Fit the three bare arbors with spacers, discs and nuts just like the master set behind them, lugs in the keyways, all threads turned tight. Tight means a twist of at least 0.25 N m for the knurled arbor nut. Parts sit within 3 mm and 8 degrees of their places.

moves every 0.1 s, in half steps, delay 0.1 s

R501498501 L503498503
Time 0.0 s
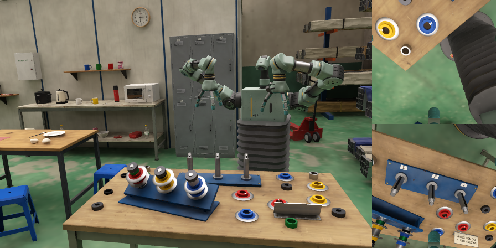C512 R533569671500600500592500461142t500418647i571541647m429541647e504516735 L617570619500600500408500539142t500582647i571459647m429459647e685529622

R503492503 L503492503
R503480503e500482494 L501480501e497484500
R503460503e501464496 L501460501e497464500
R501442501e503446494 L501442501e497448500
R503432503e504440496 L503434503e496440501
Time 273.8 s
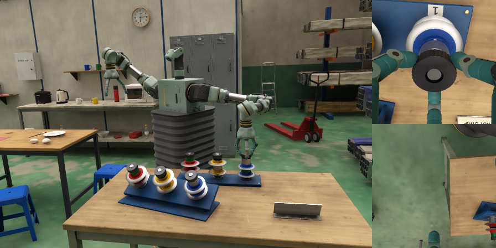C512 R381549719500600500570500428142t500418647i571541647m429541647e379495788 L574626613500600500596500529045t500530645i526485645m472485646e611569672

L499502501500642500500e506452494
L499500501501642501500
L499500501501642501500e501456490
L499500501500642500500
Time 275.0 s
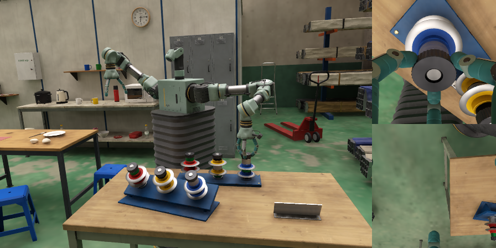C512 R381549718500600500570500428142t500418647i571541647m429541647e379496788 L574626612500600500451500413045t500530645i526485645m473485645e612547669

L499500504500642500500e493466487
L499500504500642500500
L499500504500642500500e491470486
L499500504500642500500
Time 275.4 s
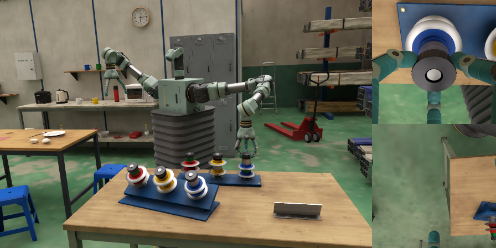C512 R381549718500600500570500428142t500418647i571541647m429541647e379495788 L574626612500600499403500475045t500530645i526485645m473485645e611541667

L499500504500642500500e490474485
L499500504500642500500
L499500504500642500500e491476489
L500500506500642500500
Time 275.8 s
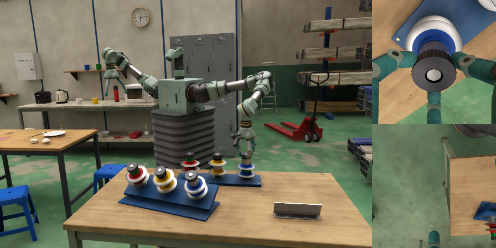C512 R381549718500600500570500428142t500418647i571541647m429541647e379495789 L574626612500600500414500551045t500530645i526485645m473485646e610536665

L501500504500634500500
L501500504500598500500e493484490
hold
L500500503500522500500
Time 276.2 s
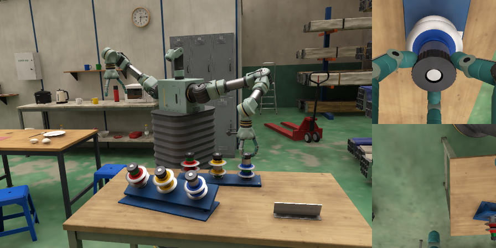C512 R381549718500600500570500428142t500418647i571541647m429541647e379496789 L574626613500600500465500594045t500530645i526485645m473485646e608532664

hold
hold
hold
L501500504500486500500t500487496i483508494m518510493
L503500503500464500500t500499500i499500500m501500500
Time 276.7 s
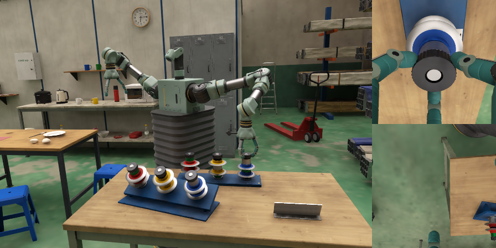C512 R381548719500600500570500428142t500418647i571541647m429541647e379495789 L574626613500600500470500595045t500530645i526485645m473485646e608532663

L503500503500426500500t500502500i501499500m499500500e506514506
L503500503500392500500t500503500i501499500m497500500
L501500501500368500500t500504500i502498500m496499500e510528510
L500498503500360500500t500506500i505497500m495497500
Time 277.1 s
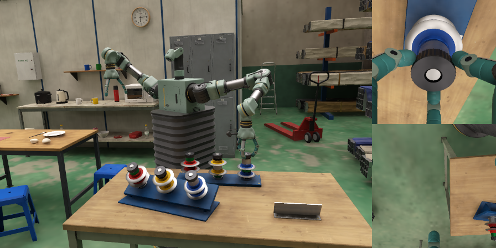C512 R381549718500600500570500428142t500418647i571541647m429541647e379496789 L574626613500600500440500580049t500532646i529484646m472484646e609533664

L500496503500356500500t500506500i506496500m496497500e509532508
L499496504500354500500m497498500
L500496503500354500500t500502501m498499501e507534507
L500498503500354500500i500499501
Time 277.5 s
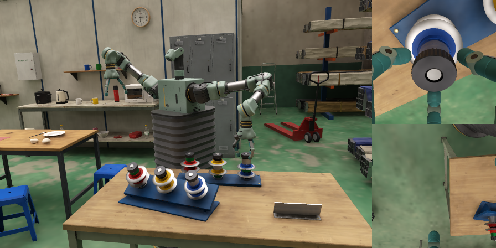C512 R382548718500600500570500428142t500418647i571541647m429541647e379495789 L574626613500600500401500512061t500539646i534481646m467481646e610538666

L500498503500354500500e507536510
L500498503500354500500
L500498503500356500500e506542508
L500496503500356500500
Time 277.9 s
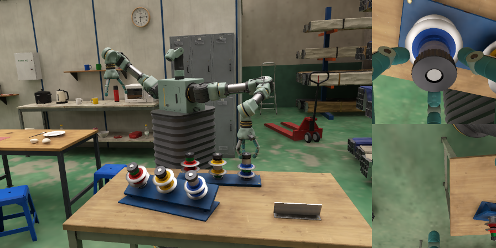C512 R381549718500600500570500428142t500418647i571541647m429541647e379496789 L574626613500600500424500435063t500539647i534480647m466480647e611544668

L500496503500354500500e506544511
L500496503500354500500
Re501502499 L500498503500354500500e503546508
L500496503499354499500
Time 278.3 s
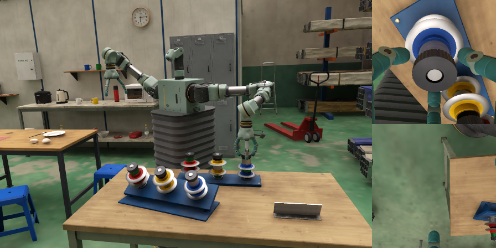C512 R381549718500600500570500428142t500418647i571541647m429541647e379496789 L574626613500600500497500400063t500539647i534480647m466480647e612550669

L500496503500354500500e499546504
L500498503500356500500
L500498503500356500500e499550507
L500498503500356500500
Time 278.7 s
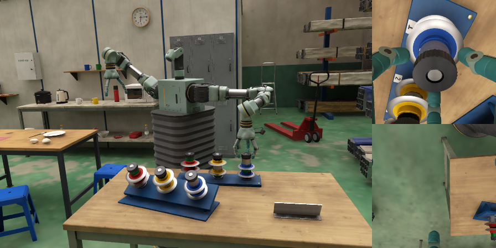C512 R382548718500600500570500428142t500418647i571541647m429541647e379495788 L574626613500600500572500430063t500539647i534480647m466480647e613558671

L500498503500354500500e494552503
L500496503500354500500
L500496503500354500500e492554503
L499498501500358500500
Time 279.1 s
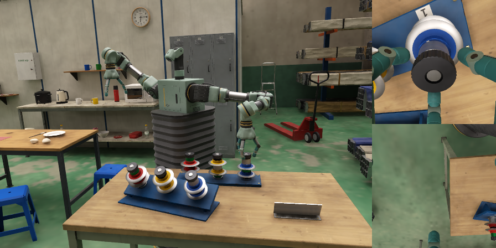C512 R381549718500600500570500428142t500418647i571541647m429541647e379495789 L574626613500600500600500506063t500539647i534480647m466480647e612566672

L499498501500368500500
L500498503500388500500t500495500i496503500m504502500e490542499
L500498503500438500500t500489500i490506500m510506500
L500498503500494500500t500492498i490506497m510505497
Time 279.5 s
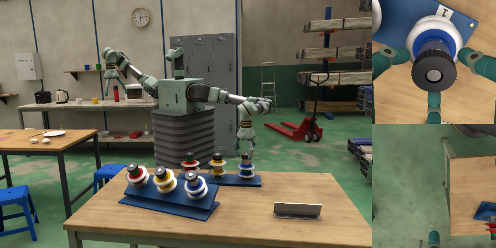C512 R381548718500600500570500428142t500418647i571541647m429541647e379495789 L574626613500600500568500573062t500539647i534480647m466481647e611574673

L500496503500558500500t500497500i498502500m502501500
L500496503500604500500t500495499i493504498m507503498e507462496
L500496503500630500500t500484495i481511493m520510493
L500496503500640500500t500474489i469518483m532517483
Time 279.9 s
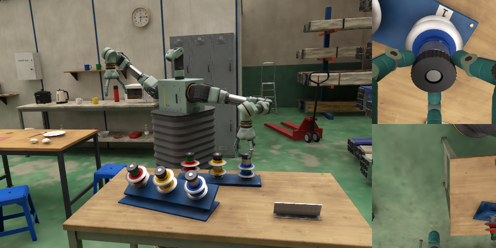C512 R382548718500600500570500428142t500418647i571541647m429541647e379495789 L574626613500600500579500561049t500532647i528484647m471484646e611572672

L500496503500644500500t500473488i468520481m533519481e507448493
L500496503500644500500t500476489i471518483m531517483
L500496503500644500500t500477490i473518485m529516485e504452493
L500496503500644500500t500478491i474517486m528515486
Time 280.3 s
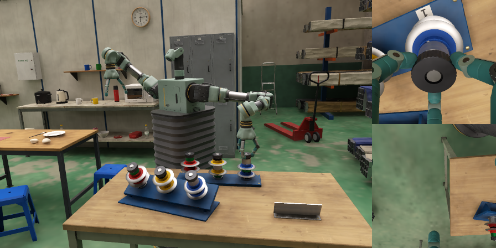C512 R382549718500600500570500428142t500418647i571541647m429541647e379495788 L574626613500600500599500486044t500529646i525484646m473485646e612564672

L500496503500646500500t500479491i475516486m527514486e503454494
L499496504500646500500i476516487m527514487
L499494504500646500500t500480492e498458493
L499494504500644500500
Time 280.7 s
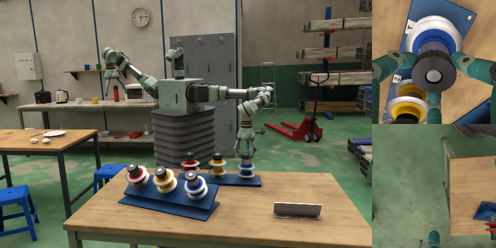C512 R382548718500600500570500428142t500418647i571541647m429541647e379495789 L574627613500600500557500418044t500530646i525484646m473485646e613556670

L499494504500644500500
L499494504500644500500e497460492
L499494504500646500500
L500494506500646500500i476515488m526513488e496466493
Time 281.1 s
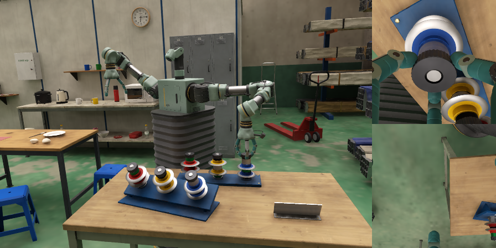C512 R382548718500600500570500428142t500418647i571541647m429541647e379495789 L574627612500600500478500402044t500530646i526485646m473485646e612548669

L501494504500646500500
L501494504500644500500
L501494504500644500500e491468486
L501494504500644500500t500481492i477515488m524513488
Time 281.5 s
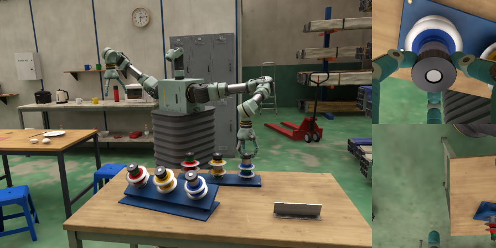C512 R381549718500600500570500428142t500418647i571541647m429541647e379496789 L574627612500600500413500450044t500530646i526485646m473485646e611542667

L501494504500646500500e493470490
L501494504500646500500i477514488
L501494504500646500500t500480492e490472487
L501494504500644500500i476514488
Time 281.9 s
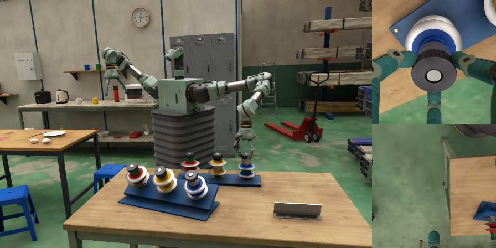C512 R382548718500600500570500428142t500418647i571541647m429541647e379495789 L574627612500600500405500530044t500530646i526485646m474485646e610537665

L501494504500644500500i476515488m525514488e491476489
L501494504500644500500
L501494504500646500500e490476487
L501494504500638500500
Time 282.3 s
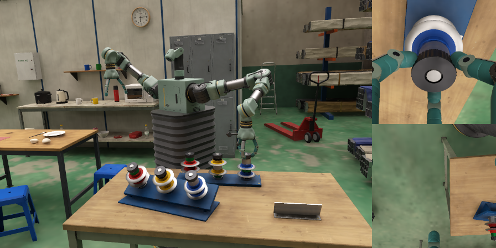C512 R381548718500600500570500428142t500418647i571541647m429541647e379495789 L574627613500600500457500590044t500530646i526485646m474485646e608532664

L501494504500600500500
hold
hold
Li477515488m524514488
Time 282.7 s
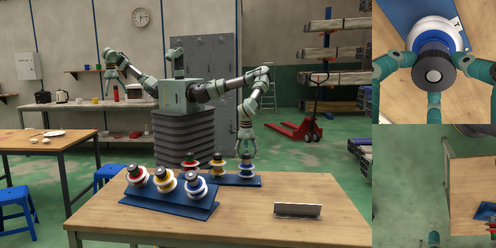C512 R381549718500600500570500428142t500418647i571541647m429541647e379495789 L574627613500600500518500598044t500530646i526485646m473485646e607529662

hold
hold
L500494503499484499500t500490496i488508495m513507495
L500496503499464499500t500501500i499500500m501500500e504508504
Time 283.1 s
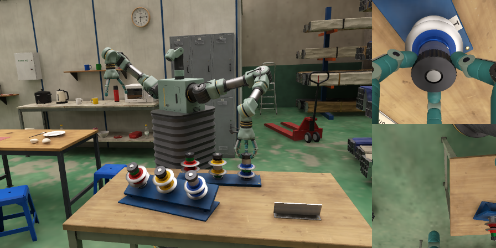C512 R382548718500600500570500428142t500418647i571541647m429541647e379495789 L574627613500600500520500598044t500530646i526485646m473485646e607529662

L500496503500428500500t500502500i501499500m499500500
L501496504500398500500t500502500i502498500m497499500e509522508
L501498504500376500500t500503500i502498500m497499500
L500498503500366500500t500507500i506496500m494497500e510526510
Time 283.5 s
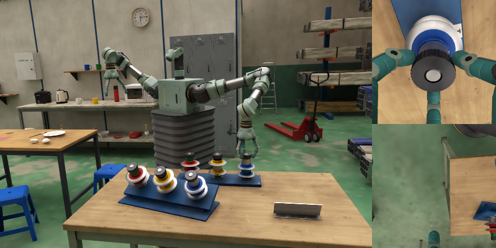C512 R381548718500600500570500428142t500418647i571541647m429541647e379495789 L574626613500600500479500598050t500533646i529484647m471483646e607530663

L500498503500362500500t500507500i506496500
L501496501500362500500i504497500e510530510
L500498503500362500500
L500498503500362500500
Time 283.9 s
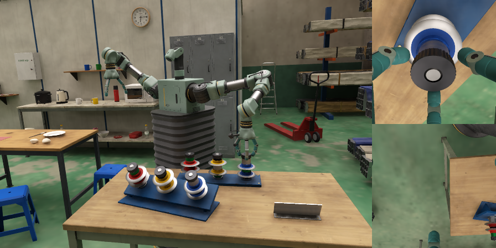C512 R382548718500600500570500428142t500418647i571541647m429541647e379495789 L574627613500600500416500555063t500540646i535480647m466481647e609535664

L500498503500362500500e509530511
L500496503500362500500
L499496501499364499500e509536511
L499496501500364500500
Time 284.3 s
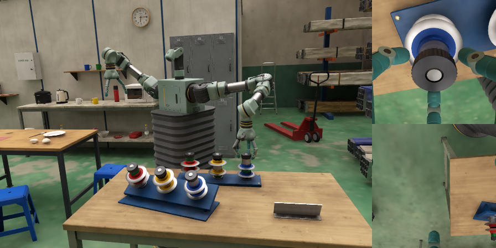C512 R381549718500600500570500428142t500418647i571541647m429541647e379495789 L574627613500600500402500480063t500540646i534480647m466480647e610539666

L500496503500364500500e507536510
L500498503500362500500
L500498503500362500500e504540507
L500498503500362500500
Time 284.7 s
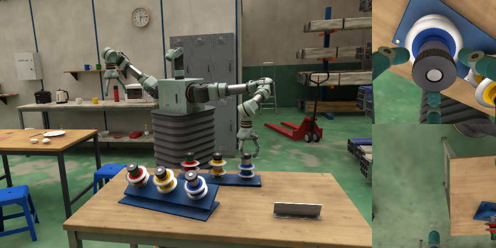C512 R382548718500600500570500428142t500418647i571541647m429541647e379495789 L574627613500600500445500417063t500540646i534480647m466480647e612545668

L500498503500362500500
L500496503500362500500e504538507
L500496503500362500500
L500496503500364500500e500544506
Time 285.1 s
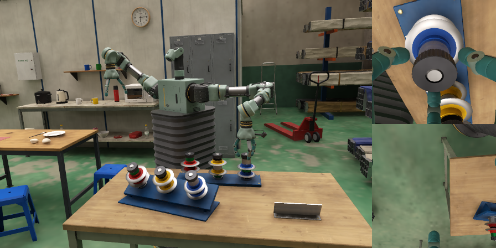C512 R381549718500600500570500428142t500418647i571541647m429541647e379495789 L574627613500600500520500402063t500540646i534480647m466480647e612551670

L500498503501364499500
L500498503500364500500e497548503
L500498503500362500500
L500498503500362500500e496552504
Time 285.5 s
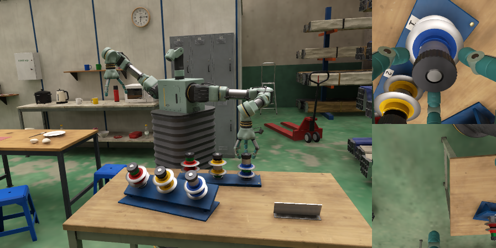C512 R381548718500600500570500428142t500418647i571541647m429541647e379495789 L574627613500600500583500444063t500540646i534480647m466480647e613558671

L500496503500362500500
L500496503500362500500
L500496503500362500500e492548500
L500498503500366500500
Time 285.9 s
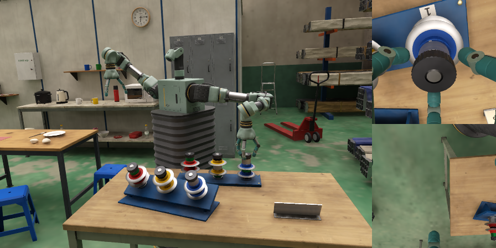C512 R381548718500600500570500428142t500418647i571541647m429541647e379495789 L574627613500600500598500519063t500540646i534480647m466480647e612566672

L499498501500376500500e490552502
L500498503500394500500t500496500i496503500m504502500
L500498503500442500500t500489500i490506500m510506500
L500496503500496500500t500489500
